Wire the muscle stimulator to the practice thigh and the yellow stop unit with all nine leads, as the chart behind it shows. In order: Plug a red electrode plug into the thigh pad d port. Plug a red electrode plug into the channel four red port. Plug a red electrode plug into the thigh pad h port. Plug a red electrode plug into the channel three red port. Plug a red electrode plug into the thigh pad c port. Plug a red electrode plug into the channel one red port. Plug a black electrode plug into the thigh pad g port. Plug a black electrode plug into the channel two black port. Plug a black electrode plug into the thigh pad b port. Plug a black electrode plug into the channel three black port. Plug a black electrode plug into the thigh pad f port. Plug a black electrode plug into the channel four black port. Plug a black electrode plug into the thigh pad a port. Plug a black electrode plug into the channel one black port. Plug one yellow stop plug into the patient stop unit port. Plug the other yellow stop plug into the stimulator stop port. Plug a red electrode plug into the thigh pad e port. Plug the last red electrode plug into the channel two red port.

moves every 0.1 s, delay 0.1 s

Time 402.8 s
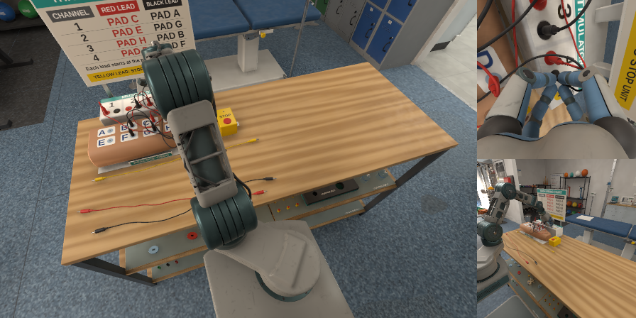C556 R443643423489584554564465568012t500487656i517500657m500518657r489500655e476560327 E482556

R496501499
hold
R500501501
R503501501
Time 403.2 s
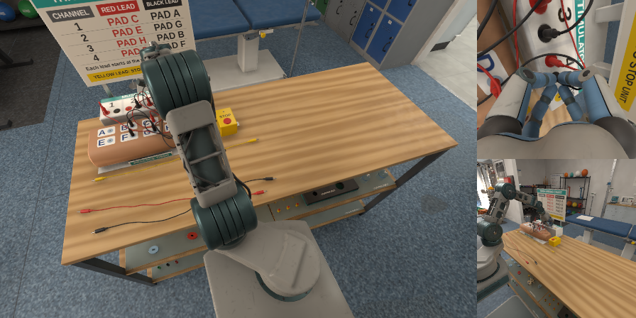C556 R442643423489584554564465568012t500487656i517500657m500518657r489500655e476560327 E482556

R503501501
R502501501
R500501500
R498501500
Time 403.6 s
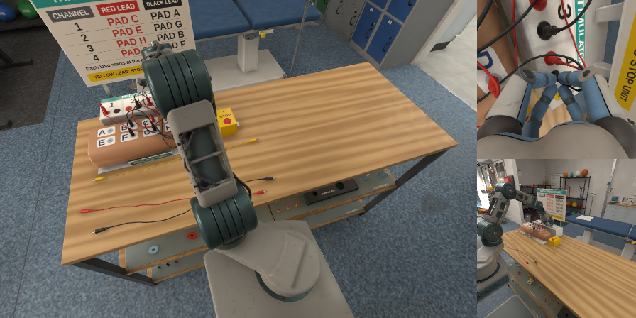C556 R443643423489584554564465568012t500487656i517500657m500518657r489500655e476560327 E482556

hold
hold
hold
Ri494500498
Rt500497501i498500499m500498499r496500501
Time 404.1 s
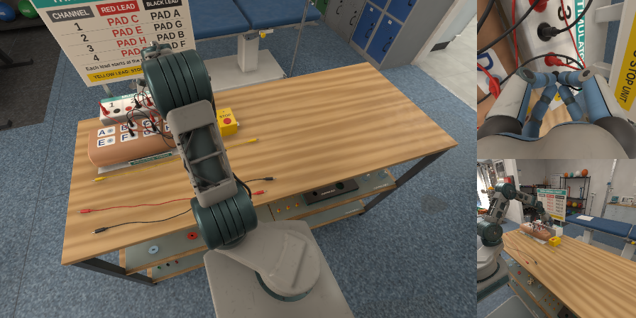C556 R443643423489584554564465568012t500487656i517500657m500518657r489500655e476560328 E482556

Rt500492501i504500500m500504500r490500502
Rt500489501i507500500m500507500r487500502
Rt500492501i507500501
Ri506500501m500505501r494500501
